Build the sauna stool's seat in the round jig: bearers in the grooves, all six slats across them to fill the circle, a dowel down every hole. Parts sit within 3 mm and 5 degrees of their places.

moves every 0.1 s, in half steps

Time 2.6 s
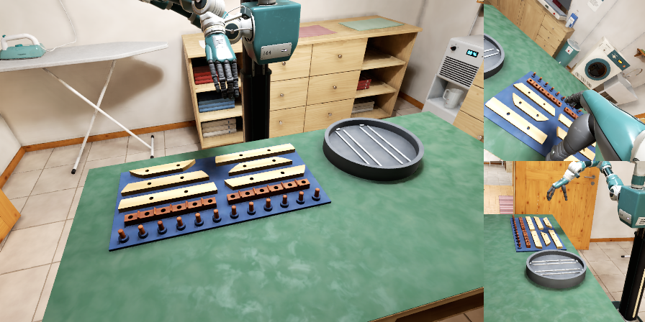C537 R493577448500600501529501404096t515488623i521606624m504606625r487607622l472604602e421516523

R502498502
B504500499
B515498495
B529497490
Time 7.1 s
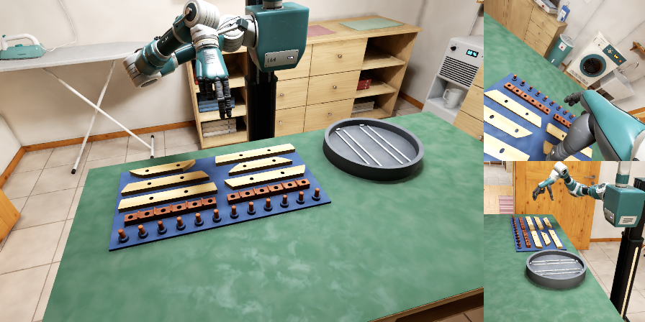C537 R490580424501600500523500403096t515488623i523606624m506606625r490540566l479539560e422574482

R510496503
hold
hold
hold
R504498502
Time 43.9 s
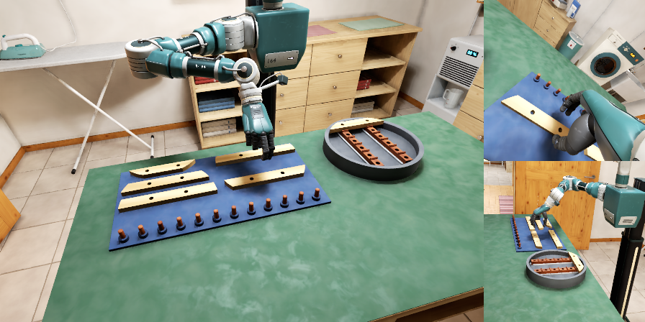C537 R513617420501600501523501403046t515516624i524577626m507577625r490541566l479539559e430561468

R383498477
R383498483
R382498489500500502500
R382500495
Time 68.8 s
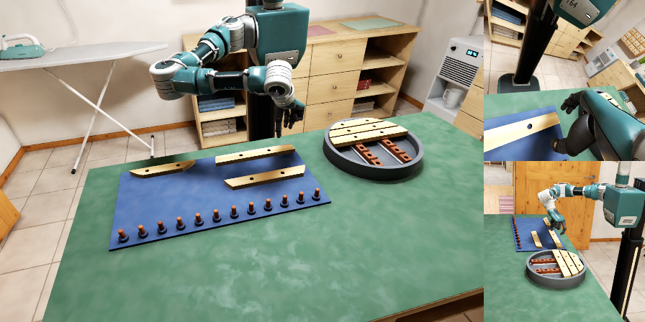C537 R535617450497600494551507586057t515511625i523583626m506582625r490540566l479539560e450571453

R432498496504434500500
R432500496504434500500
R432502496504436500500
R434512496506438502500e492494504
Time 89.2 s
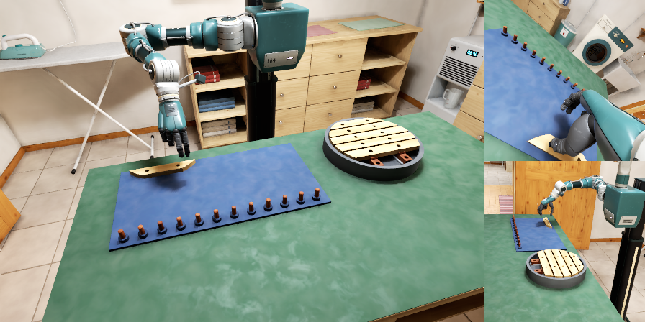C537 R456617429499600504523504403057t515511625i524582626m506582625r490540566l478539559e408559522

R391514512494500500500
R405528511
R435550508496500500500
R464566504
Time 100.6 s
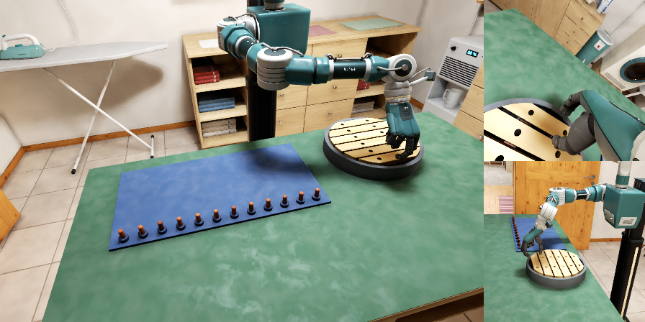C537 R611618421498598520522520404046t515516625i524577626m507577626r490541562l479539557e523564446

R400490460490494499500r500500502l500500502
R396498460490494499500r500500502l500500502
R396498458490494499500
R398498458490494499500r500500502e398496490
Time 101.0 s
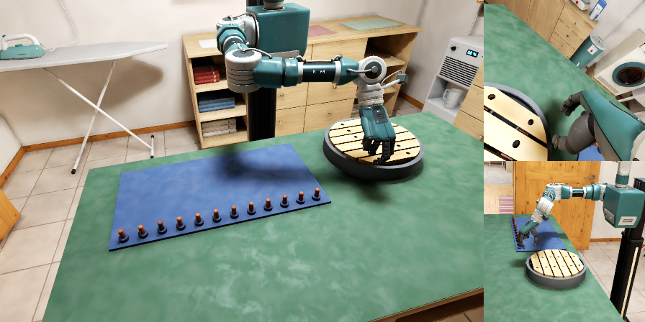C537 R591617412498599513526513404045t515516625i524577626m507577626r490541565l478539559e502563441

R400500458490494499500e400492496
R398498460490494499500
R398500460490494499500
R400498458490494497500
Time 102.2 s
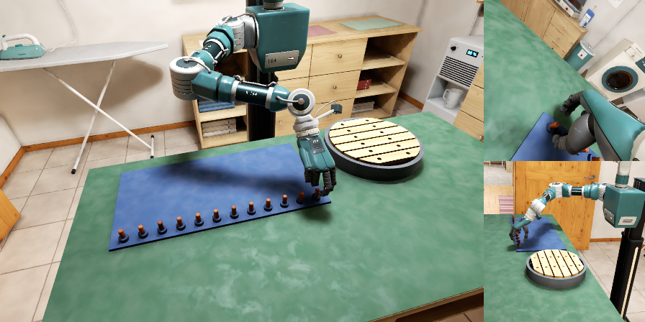C537 R553628395500600500533500406045t515516625i524577626m507577626r490541566l478539559e465568445

hold
hold
R504510502500498500500t500506500i500493500m500494500
R506520502
R504526504502498502500i500493500m500494500
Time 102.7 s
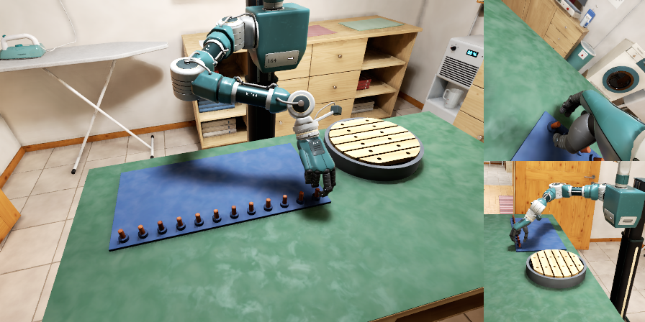C537 R553630395500600500534500406040t515519625i524573626m507574626r490541566l478539559e466569445

R502522504t500505500i500493500m500494500
R502514502500500500500t500505500i500493500m500494500
Rt500505500i500493500m500494500
Rt500505500i500493500m500494500
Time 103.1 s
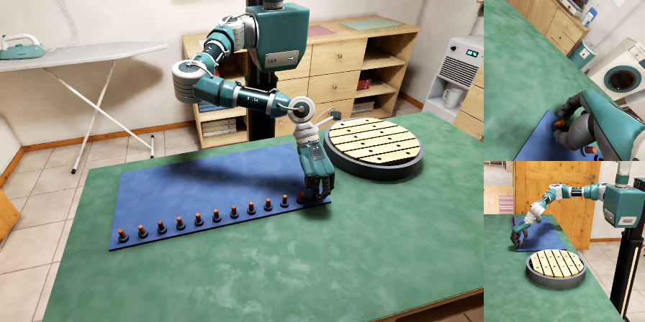C537 R553634395500600501534501406024t515526625i524564626m507565626r490541566l478539559e466571445

Rt500505500i500493500m500494500
Rt500505500i500492500m500494500
Rt500505499i500492499m500494499
Rt500506500i500493499m500494500
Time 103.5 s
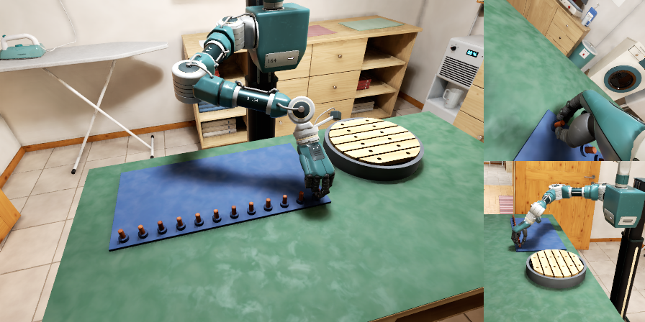C537 R553634396500600501534501406012t515531625i524556626m507559626r490541566l478539559e466571445

Rt500505500m500494500
Rt500501500i500499500m499499500
R502488504t500504498i499498499m499498498r500500499l501500499
R502462504r500500497l501500498
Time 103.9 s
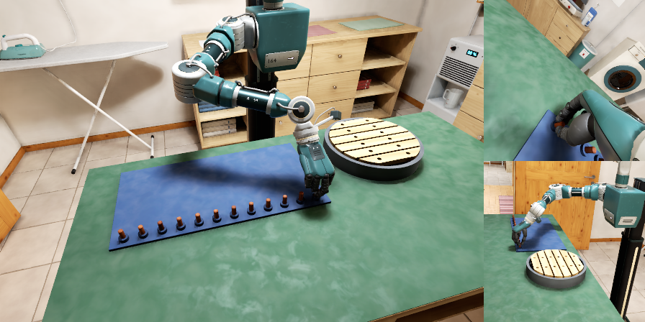C537 R553633396500600501534501406005t515533625i524551626m506556626r490541566l478539559e466571445

R512432507t500506498i499496499m500496498l501500497e500464496
R529414514500496500500m500496499r500500497
R555420525500492500500r500500497l500500498
R582446537500490500500
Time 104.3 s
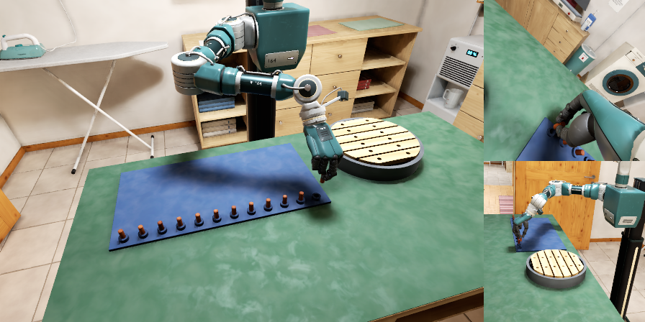C537 R558618398500600501536501407004t515534624i524550625m506555626r490541562l479540556e469564444

R602472544500488500500
R611488548500486500500e589492483
R611496548498484500500
R613498551498484500500
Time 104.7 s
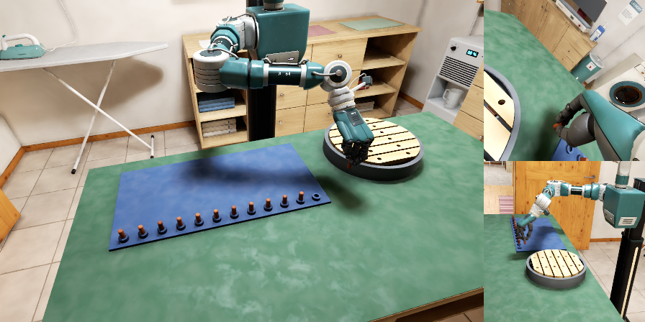C537 R579615406500600500545501411003t515534624i524550625m506555626r490540561l479540555e485562441

R613500551500486500500
R613500551500486500500e602498504
R613500551500486500500
R613498551498486498500
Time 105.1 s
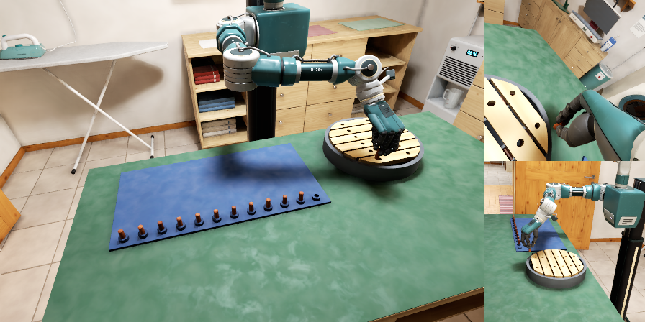C537 R599615415499600501553501415003t515534624i524550625m506555626r490540561l479540555e505562441

R613500551500486498500
R611500550498486500500
R598504544498488500500e590500531
R570514532498490498500
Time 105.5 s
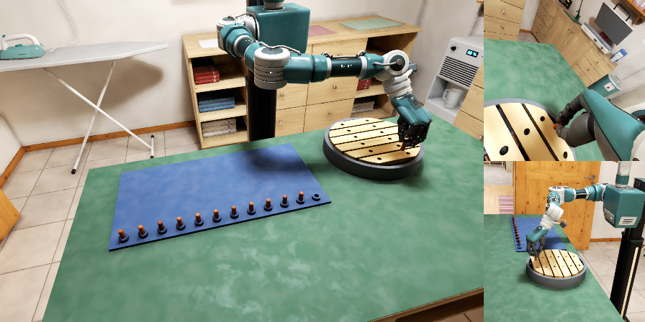C537 R622615425499600500561501421003t515534624i524550625m506555626r490540561l479540555e525563447

R539516518500494498500
hold
R502504504
hold
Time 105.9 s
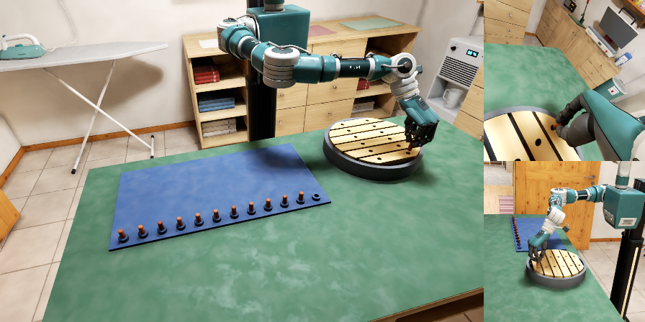C537 R630617428500600500564500423003t515534624i524550625m506555626r490540561l479540555e530564449

hold
R498504500
R500508500
R500510500
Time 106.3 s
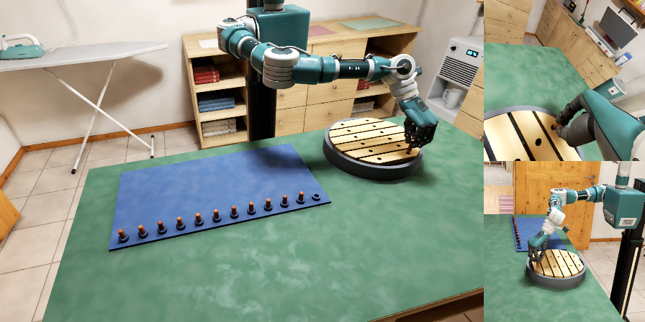C537 R629619428500600500564500423003t515534624i524550625m506555626r490540561l479540555e530565449

R500510502
R498510502
R498510502
R500510502498500500500
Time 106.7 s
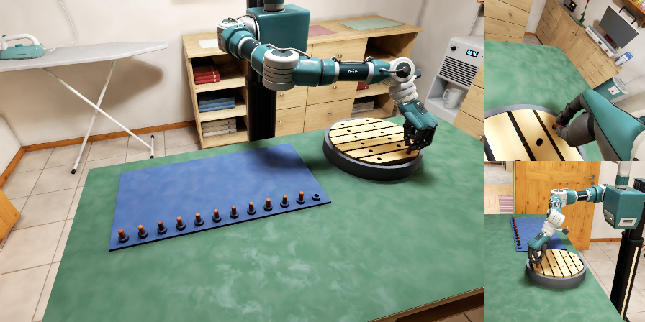C537 R629621427500600500564500423003t515534624i524550625m506555626r490540561l479540555e530566449

R500510504498500498500
R500506504
R498502502
hold
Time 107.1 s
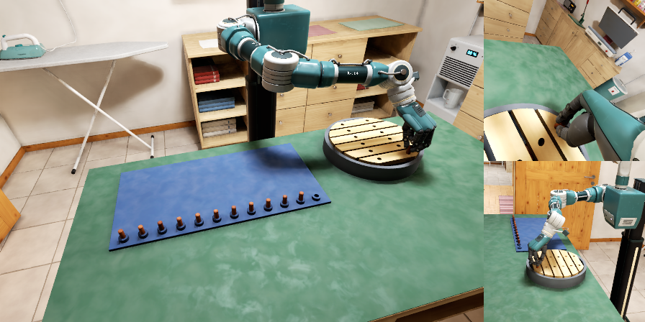C537 R629622428501600500564499423003t515534624i524550625m506555626r490540561l479540555e529567449

hold
hold
R500512504498500500500
R500522504498500498500
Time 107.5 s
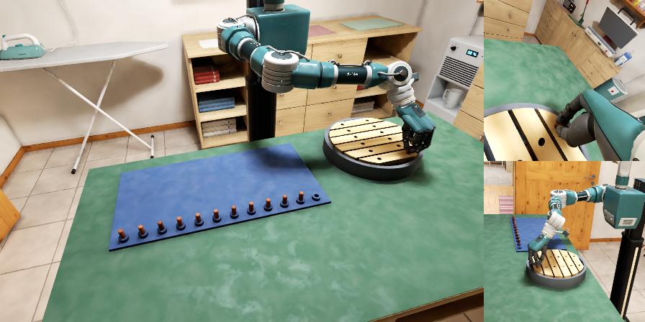C537 R629623428501600499564499423003t515534624i524550625m506555626r490540561l479540555e529568449

R500520504498500498500
hold
hold
hold
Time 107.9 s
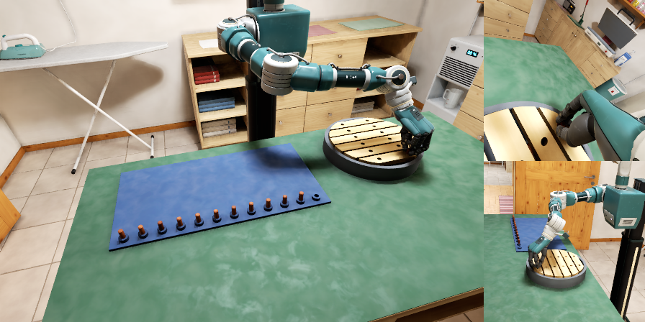C537 R629625428502600498564498423003t515534624i524550625m506555626r490540561l479540555e529569449

R500500504t500502500i500499500m500498499
Rt500500499i500499500m500499500
Rt500499500i500501500m500501500
Rt500499500i500502500m500502500
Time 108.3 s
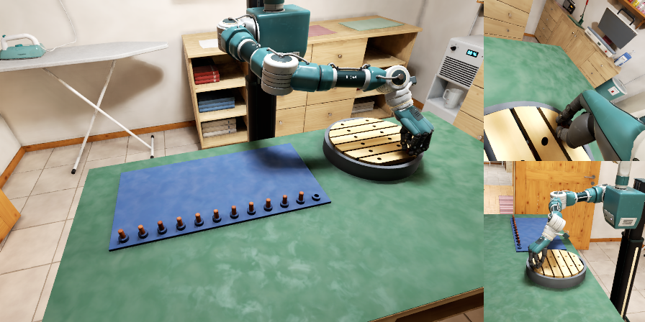C537 R629625428502600498564498423005t515532624i524549625m506555626r490540561l479540555e529569449

R500498502t500498500i501506501m500503500
R498492502t500497500i500505500m500503500
R496470500t500492500i501515501m500509500r500500502l500500502
R488452497500502500500t500492500i501518501m500510499
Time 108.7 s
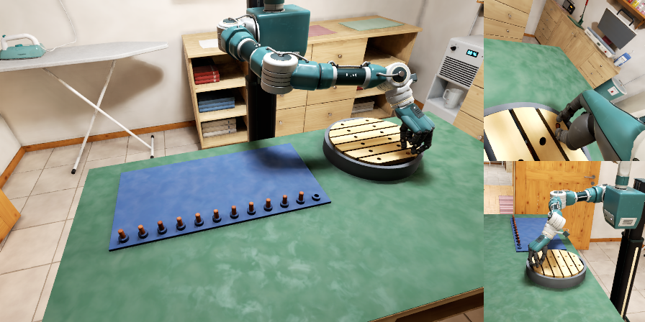C537 R629623428502600498564498423013t514529624i523552626m506560626r490540562l478540556e529568448

R457452486500506500500t501495500r500500502
R424468472500510500500t501500500i500508499r500500502l500500502
R400486460500512500500i500503499r500500502e412488469
R396494458500512500500t500502500r500500502e411490475
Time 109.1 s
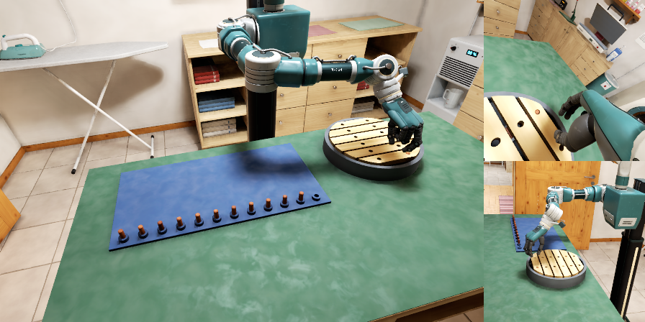C537 R616617423502600498559497419028t515525624i524567626m506568625r490540565l478539558e517565444

R396498460502514502500l501500501e409494479
R396500462502514502500r500500501e411496487
R396502462502514502500e408502491
R396496458500514502500e412494495
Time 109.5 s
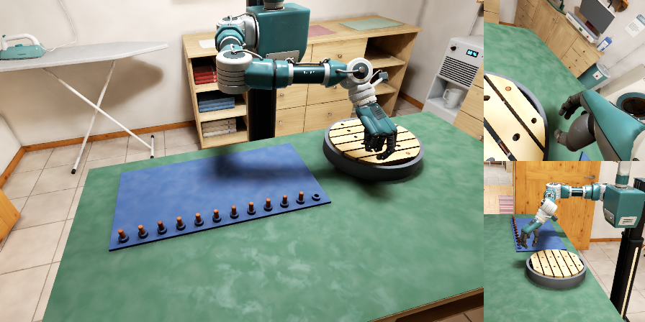C537 R592616413501600499550498413027t515526624i524568625m506568625r490540566l479539559e498563440

R396502460500514502500e414500501
R398498460500512502500e414500505
R398498462502512500500e417500509
R398504462502514502500e417498513
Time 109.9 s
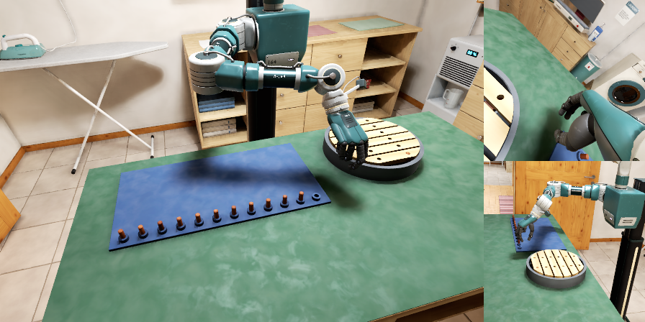C537 R571617405501600499542499409027t515526624i524568625m506568625r490540566l479539559e480564441

R398496458502514502500
R398498460500514502500
R400500460500514500500
R404510464500512500500
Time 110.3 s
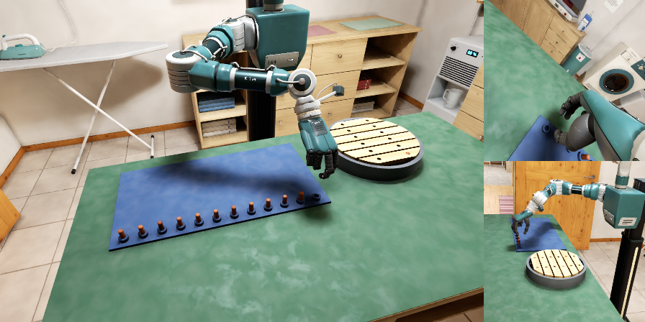C537 R550617396501600500533499405027t515526624i524568625m506568625r490540566l479539559e464563445

R424530472502510500500e449510521
R447550481500506502500
R476556491500504502500
R494548498
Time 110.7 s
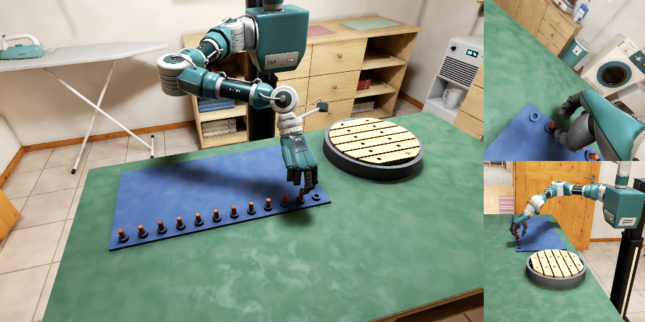C537 R541626393500600500529500404027t515526624i524568625m506568625r490540566l479539559e457567448

R500526500
hold
hold
R502498504
hold
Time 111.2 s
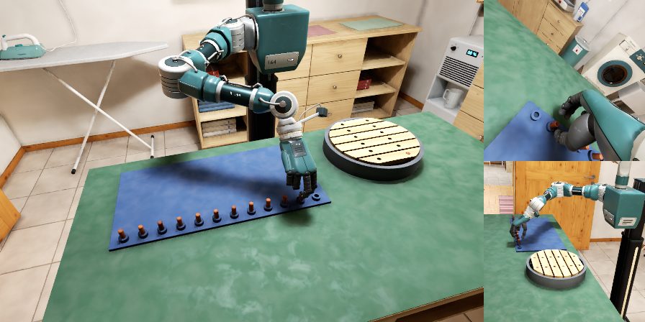C537 R541629393500600500529500404027t515526624i524568625m506568625r490540566l479539559e457568449

R504504502t500504500i500495500m500496500
R506516500500498500500e504504500
R506524502t500504500i500495500m500496500e508506498
R504526502t500504500i500495500m500496500
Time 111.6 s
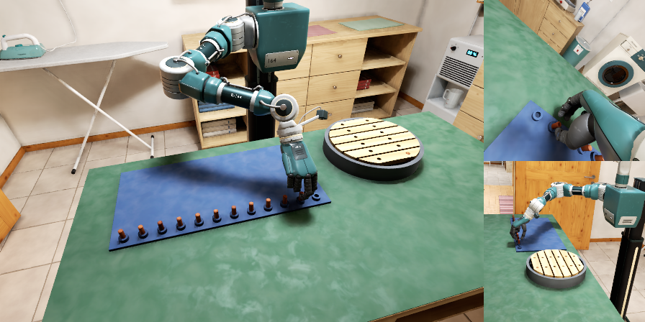C537 R541631392500600500529500404019t515530624i524563625m506564625r490540566l479539559e458569448

R502522504i500495500m500496500
Rt500503500i500495500m500496500
Rt500504500i500495500m500496500
Ri500495500m500496500
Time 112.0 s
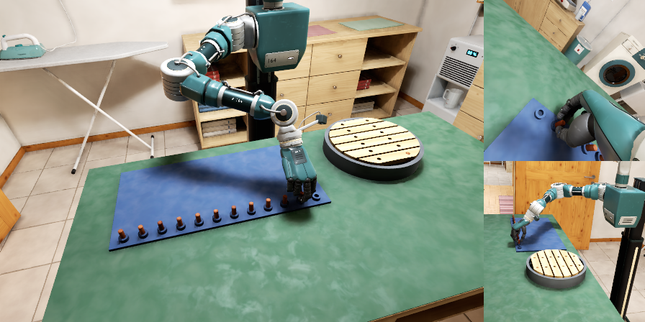C537 R541634393500600500529500404010t515533624i524557626m506559625r490540566l479539559e458570448

Rt500504500i500494500m500496500
Rt500504500i500494500m500495500
Rt500501500i499498500m500499500
R502496502t500505499i499498499m500499499r500500498l500500499
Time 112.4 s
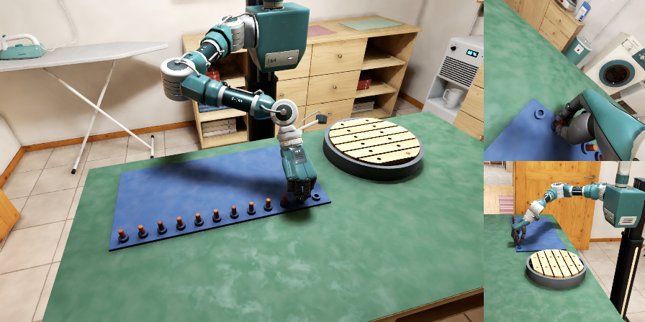C537 R541634393500600500529500404005t515535625i525553626m506556626r490540566l479539559e458570448

R502476502t500505498i499499498r500500497l500500497
R504450502t500508498i500499500m500495499
R516426509500498500500r500500497
R531420520500496500500e515464491
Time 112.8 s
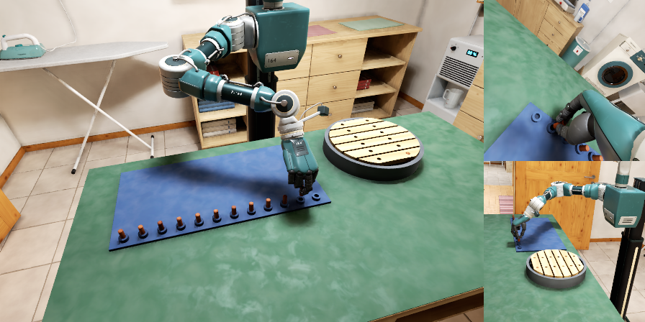C537 R542626393500600500530500404003t515536624i524551626m507557626r490540563l479539557e458567448

R556432533500492500500i500498499r500501498l500501499e529468486
R578452543500490500500e545476481
R591478551500488500500
R597490554500488502500i501503500m499495497l501500499
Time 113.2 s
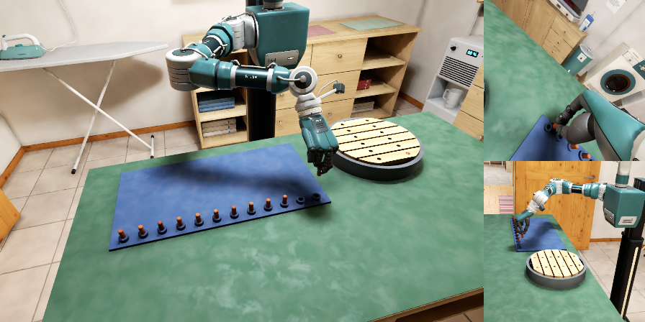C537 R556615400500600500536500407001t515536625i523548625m507557627r490541561l478540556e466562445

R599498556500486500500
R601500556500486500500e579498482
R599500556500486500500
R599498556500488500500
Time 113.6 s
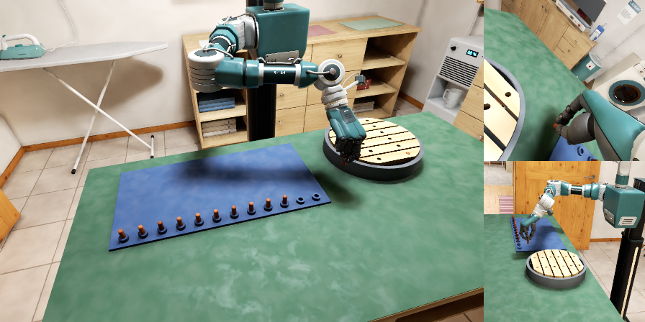C537 R576615411500600500544500410001t515536625i523548625m506556626r490541561l479540555e482562441

R599500556500488500500
R599500556500488500500
R599500556500486500500e590498503
R599500556498486498500
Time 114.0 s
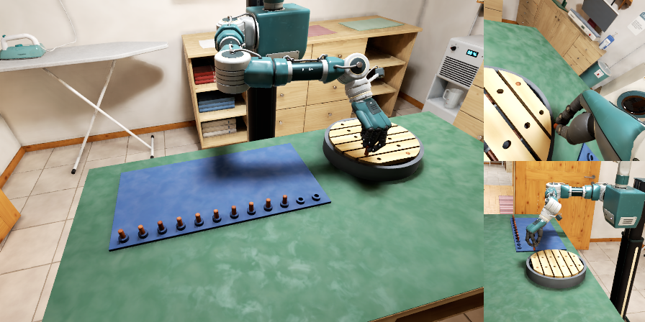C537 R593615420499600501551501414001t515536625i523548625m506556626r490541561l479540555e499563441

R599498556498486498500
R599500556500488500500
R599498554500488500500e591500523
R593502553500488500500e585498527
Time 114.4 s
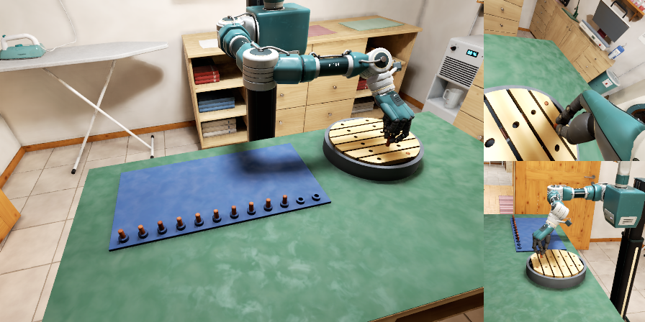C537 R616615432499600500560501420001t515536625i523548625m506556626r490541561l479540555e518563444

R572508540498490498500
R545514527498494498500
R517512511
R506504504
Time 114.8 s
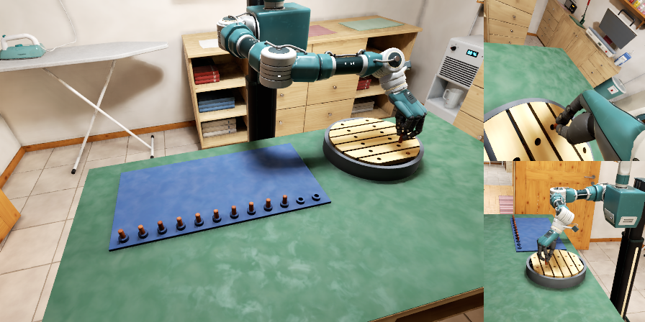C537 R627617438500600500564500423001t515536625i523548625m506556626r490541561l479540555e527564448

R500500502
hold
hold
R498504504
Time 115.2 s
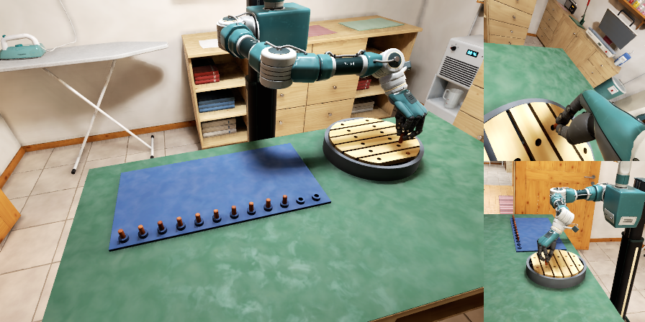C537 R627618438500600500563500423001t515536625i523548625m506556626r490541561l479540555e527564448

R498508504
R498512504
R498510502
R498510502
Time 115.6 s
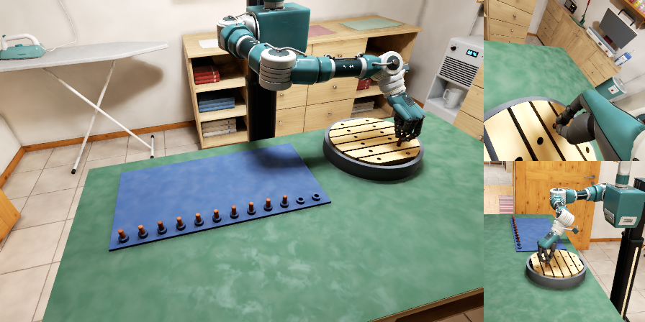C537 R626620439500600500563500423001t515536625i523548625m506556626r490541561l479540555e527565448

R500512502
R502524502500500504500e510524507
R504532502500500508500e513536511
R502524504e512530509
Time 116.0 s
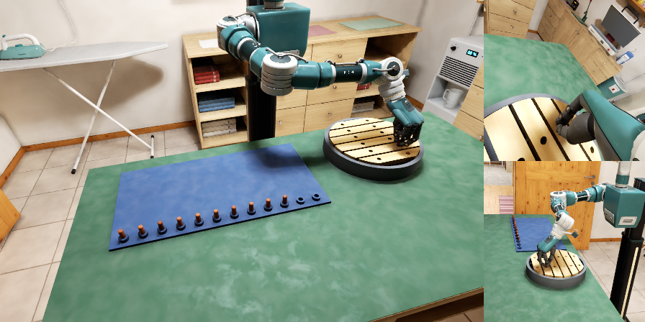C537 R627624439498600500563501423001t515536625i523548625m506556626r490541561l479540555e529570449

hold
hold
hold
R500500502
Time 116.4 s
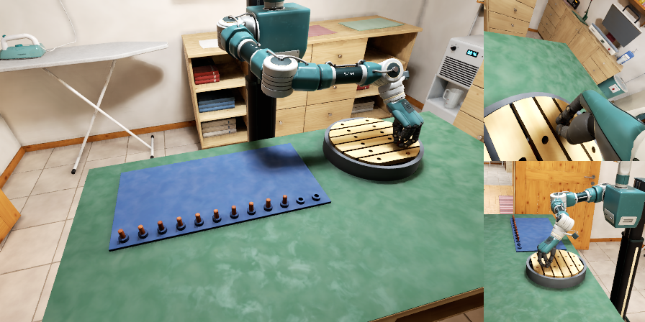C537 R627625439497600500563502423001t515536625i523548625m506556626r490541561l479540555e529571449

Rt500503499i500501501m500497499
R500502502t500499500i500501500m500499500
Ri500501500m500501500
Rt500499500i500501501m500502500
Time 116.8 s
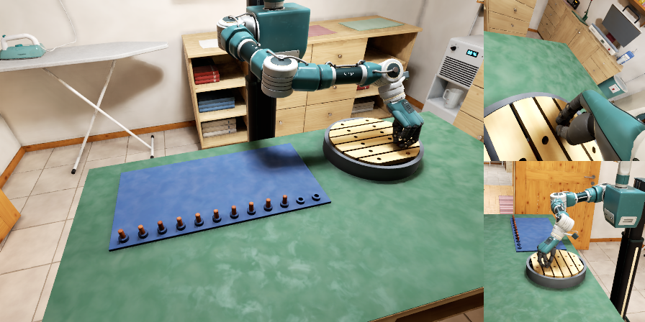C537 R627625439497600500563502423004t515535625i524549625m506557626r490541561l479540555e529571449

R500498502t500498500i500502501m500503500
R500496502t500497500i500502501m500503500
R498482500t500491500i500512501m500508500r500500502l500500502
R494458500t500490499i500517500m500510499
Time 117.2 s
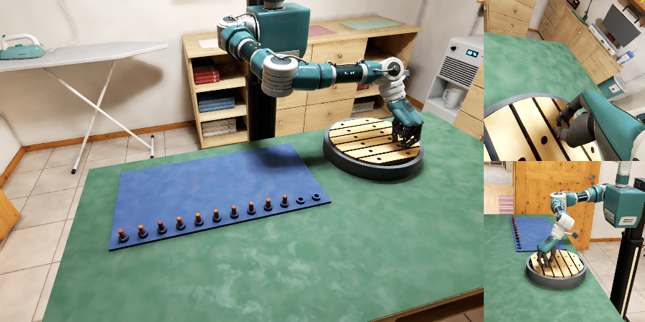C537 R627623439497600500563502423016t515529625i524556627m506563626r490541562l479540556e529571449

R473448488500504500500t500494499i500515500m500507499
R439460472500508500500t500498500i500509499r500500502l500500502
R412480457500512500500
R399492450500512500500t500501500r500500502e408494471
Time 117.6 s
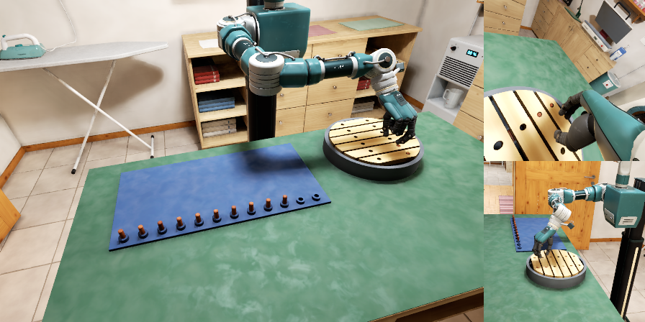C537 R614616432497600499559501419028t515525625i524568626m506568625r490541564l478540558e519568445

R397498450500512500500l500499501e407496477
R399498450500514500500m500499500r500499501e405498483
R399500452500514498500r500499501e405502489
R399500452500514500500l501500501e406500493
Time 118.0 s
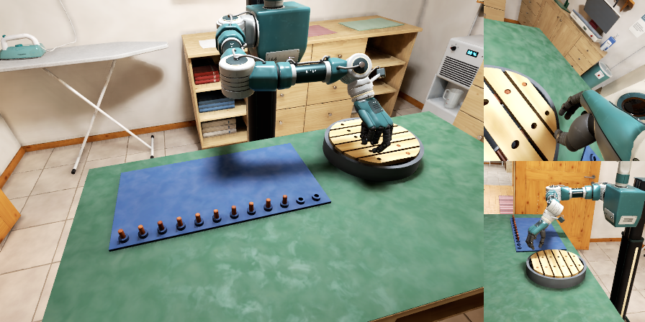C537 R593616422498600500551501414027t515526624i524568626m506568625r490540566l478539559e500567441

R399500450500514500500e406500499
R401498450500514500500e412498503
R401498452500512500500e409500509
R401500452500512500500e413502513
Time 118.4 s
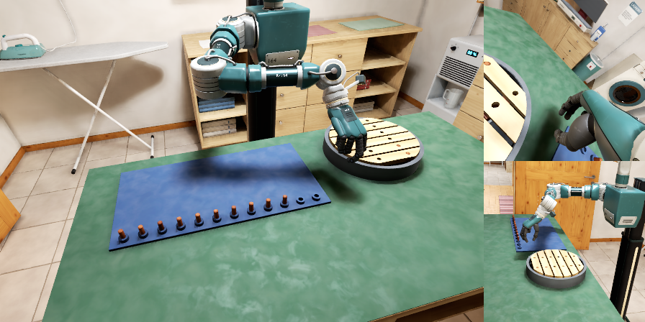C537 R572616412499600500543500410027t515526624i524568626m506568625r490540566l479539560e481567441

R399500450500514500500e415496517
R399500450500514500500
R401496450500514500500
R401498452500514500500
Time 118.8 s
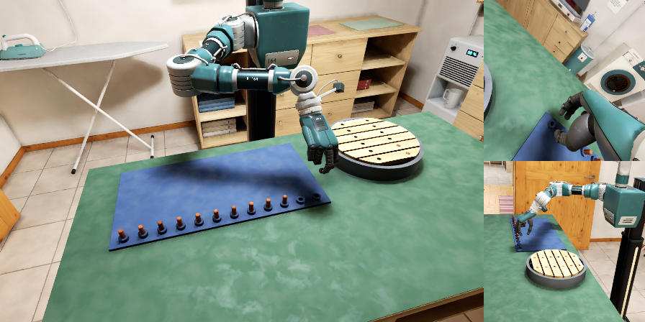C537 R552616401499600500534501406027t515526624i524568626m506568625r490540566l479539560e465566445

R401500452500514498500
R401502452500514500500e434496530
R412516457500512500500e450498525
R434538466498508500500
